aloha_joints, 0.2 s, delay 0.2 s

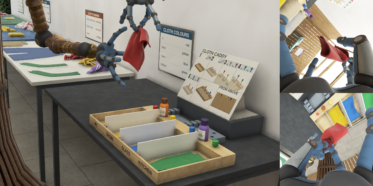R joints -63 87 85 95 -88 -95 108, 698 -43 1308, -1 0 -100, -76 -65 1, 0, tips 0 -4 175, 140 0 161, 1 16 178, -140 0 161. L joints 90 28 -131 114 -47 -12 -23, 641 -25 1159, 81 -58 0, 58 81 0, 100, tips 0 60 179, 138 0 162, 0 -59 179, -138 0 161. Torso joints 596. Base. Camera 757 -1816 1521, -2 96 -29, 100 3 3
[1.576, 0.488, -2.291, 1.995, -0.813, -0.203, -0.403, 0.51, 0.000, 0.060, 0.179, 0.138, 0.000, 0.162, 0.000, -0.059, 0.179, -0.138, 0.000, 0.161, -1.092, 1.526, 1.484, 1.652, -1.536, -1.662, 1.884, 0.00, 0.000, -0.004, 0.175, 0.140, 0.000, 0.161, 0.001, 0.016, 0.178, -0.140, 0.000, 0.161, 0.596, 0.000, 0.000, 0.000]

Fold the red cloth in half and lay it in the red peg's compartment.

[1.491, 0.486, -2.222, 1.987, -0.765, -0.231, -0.433, 0.51, 0.000, 0.059, 0.179, 0.140, 0.000, 0.160, 0.000, -0.059, 0.179, -0.140, 0.000, 0.160, -1.093, 1.527, 1.483, 1.652, -1.537, -1.663, 1.885, 0.00, 0.000, 0.003, 0.170, 0.140, 0.000, 0.161, 0.000, 0.007, 0.173, -0.140, 0.000, 0.161, 0.596, 0.000, 0.000, 0.000]
